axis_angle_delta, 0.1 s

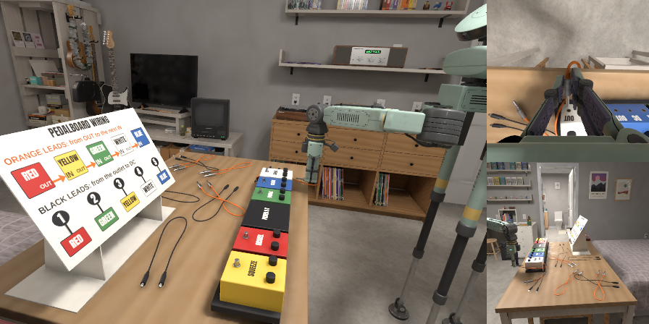R 661 164 827, -1 0 -100, -10 100 0, 12. Base. Camera 646 1175 1216, 26 -91 -33, -96 -29 5

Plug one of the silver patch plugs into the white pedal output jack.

position: 0.2 0.0 -0.4; rotation: 0.25 -0.84 -0.48 0.3; gripper: 0.0
